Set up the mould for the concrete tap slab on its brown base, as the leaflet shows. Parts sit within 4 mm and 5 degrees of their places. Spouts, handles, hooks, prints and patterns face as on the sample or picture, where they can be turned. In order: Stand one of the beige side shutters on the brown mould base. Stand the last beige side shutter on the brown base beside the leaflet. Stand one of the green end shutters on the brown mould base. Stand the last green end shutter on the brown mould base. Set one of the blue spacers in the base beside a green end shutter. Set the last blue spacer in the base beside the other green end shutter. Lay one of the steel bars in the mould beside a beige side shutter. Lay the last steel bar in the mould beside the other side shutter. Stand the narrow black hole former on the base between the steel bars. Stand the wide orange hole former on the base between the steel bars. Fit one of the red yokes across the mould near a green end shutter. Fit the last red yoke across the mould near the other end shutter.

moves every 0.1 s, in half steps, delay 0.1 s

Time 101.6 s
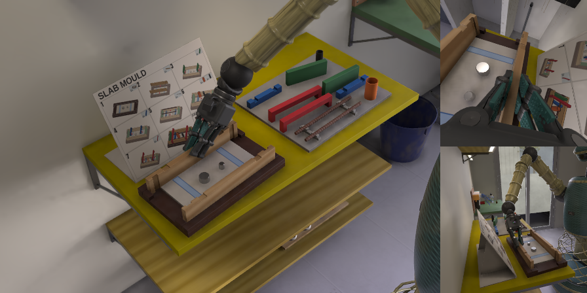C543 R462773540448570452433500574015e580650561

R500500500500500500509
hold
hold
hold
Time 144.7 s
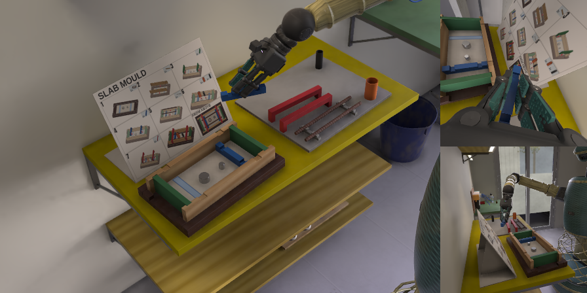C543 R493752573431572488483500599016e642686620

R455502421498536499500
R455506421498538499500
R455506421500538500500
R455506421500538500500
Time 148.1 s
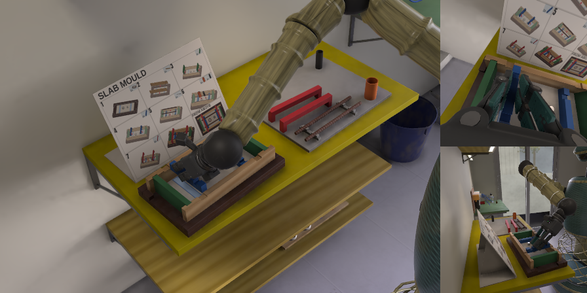C543 R458766513455573551574498568016e561674562

R503528497505500504500
R501526498503500503500
R500524500
R500520500
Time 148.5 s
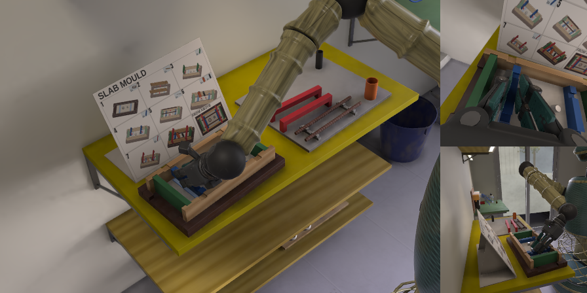C543 R458772513453570553574498568016e559677561

R501514498
R501508498
hold
hold
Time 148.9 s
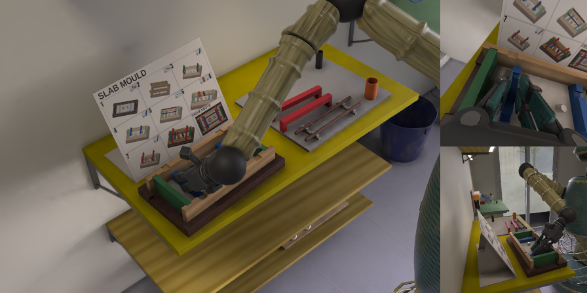C543 R458775513453570554574498568016e558678561

R500502500500500500510
hold
hold
hold
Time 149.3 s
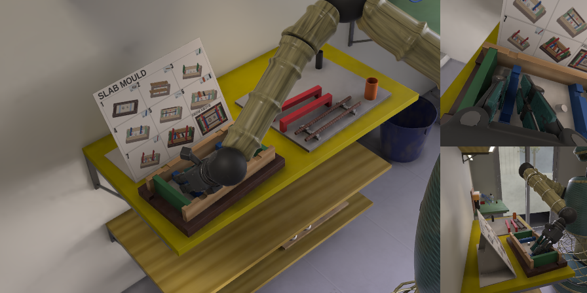C543 R458775513453570554574498568027e558678561

hold
hold
R500484500
R500466500
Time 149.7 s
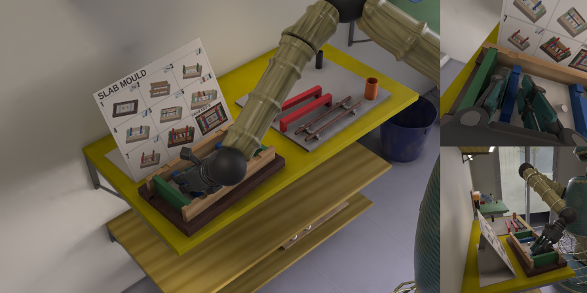C543 R458774513453570554574498568027e558677561

R506444502502498501500
R513430506502494501500
R528428516503488503500
R543438527505480507500
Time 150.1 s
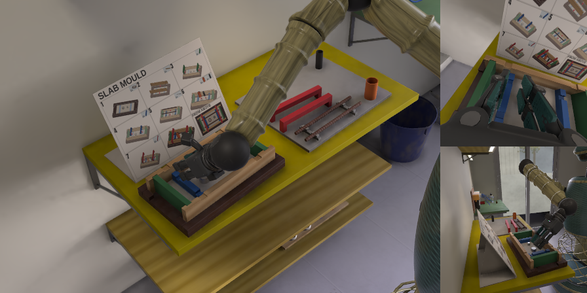C543 R461760514449568552570498571027e566669564

R561456537506472508500
R573472545506468508496e595476583
R578486547506466508500e601490591
R580496548505466507500
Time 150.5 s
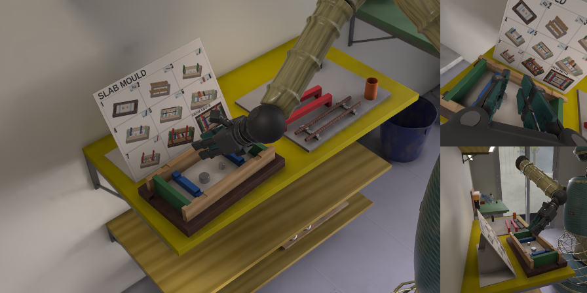C543 R476753524434562541552498586023e586663581

R581502547503464505500
R583508548503464505500
R583514551502464504500
R583518551500464503500
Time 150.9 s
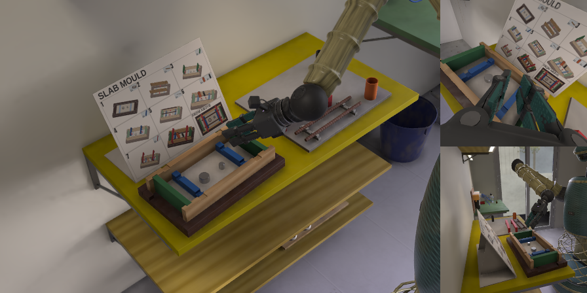C543 R495755535422559522526498596023e613667602

R583520548500464500500
R584522549500462497500
R584524549500462497500
R583524548498464496500
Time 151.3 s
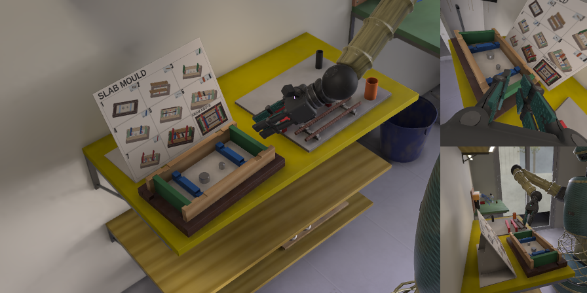C543 R513759546419559499498498600023e646676616

R573522545500468494500
R564518540501472493500e591472484
R558518534502474491500
R553516533502476491500
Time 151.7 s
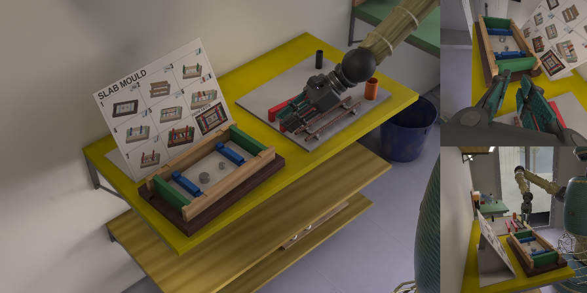C543 R529764554424562481475499597023e668672614

R550514531502476491500
R552514532502476491500
R561518540505474488500e458366392
R570522548507472485500e450388399
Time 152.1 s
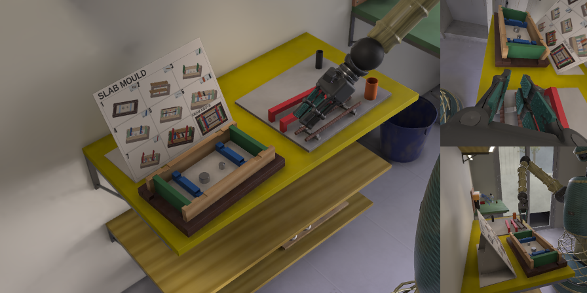C543 R542767561432566468456499590023e667646595

R568522546509472487500e450416414
R560518541509474487500e451440434
R548514534508478488500e458458453
R536512526506484490500
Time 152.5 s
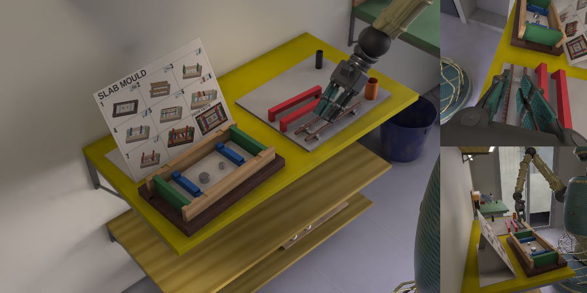C543 R556771570445573459439499580023e659634583

R521508518505490494500
R511504512504494495500
hold
hold
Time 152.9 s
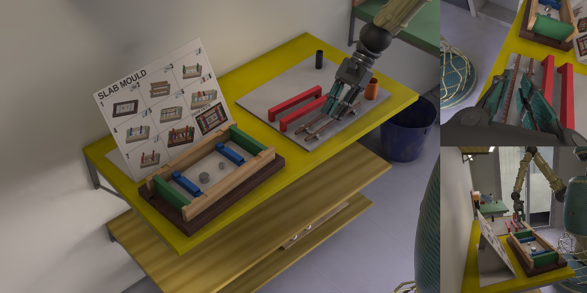C543 R559773572450576458435499576023e656632580

hold
hold
R499506502
R499512502
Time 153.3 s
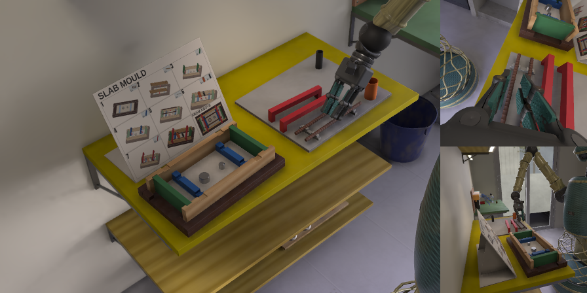C543 R559773572450576458435499576023e656632580

R499516502
R498518499
R498516499
R500512500500502500477
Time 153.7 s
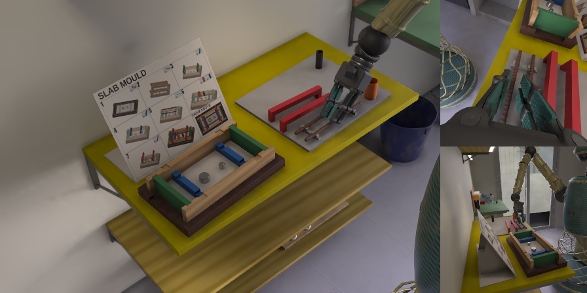C543 R559777573450576458435499576023e655634583

R500506500
R498504499
hold
hold
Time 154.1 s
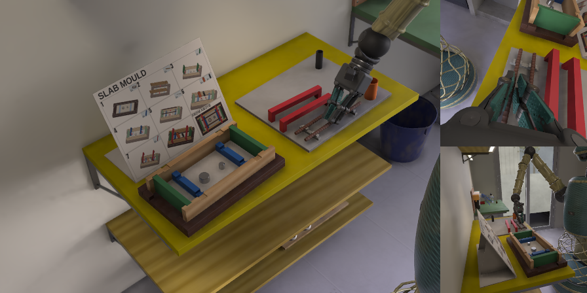C543 R559778573450576458436499577009e655635584

R500488500
R498470499
R489448491
R476434482498498499500
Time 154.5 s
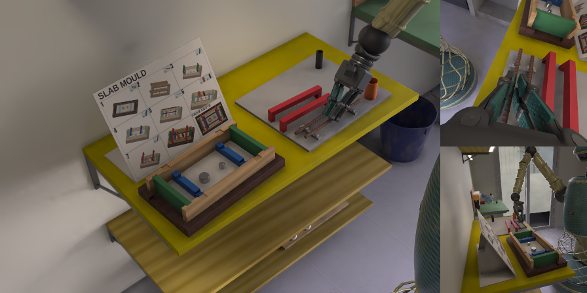C543 R558772572449576458436499577009e655631579

R451436468495498496500
R429448454494498495500
R418462445494500495500
R417472443494500495500
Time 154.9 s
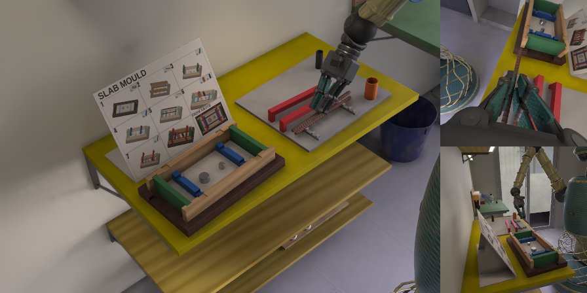C543 R544760563453576455435505576009e644623566

R415478442493500496500
R411484441493500496500
R411488441493498496500
R411490441493498496500
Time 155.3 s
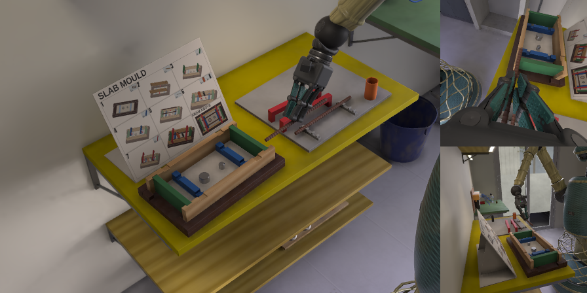C543 R524757550457576451435511575009e627623559

R412492442493500496500
R411494444493500496500
R411496441493500496500
R411498441493500496500
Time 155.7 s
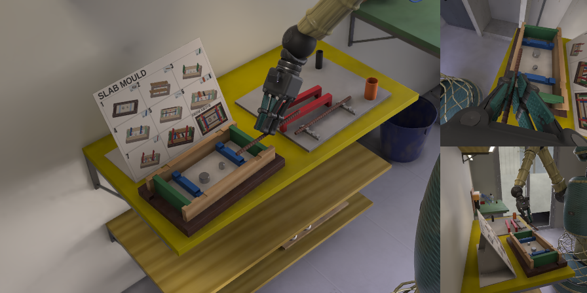C543 R505756536460575447435518574009e609625552

R411502444493500496500
R413506445494500495500
R420514449495500496500
R430520455494500498500
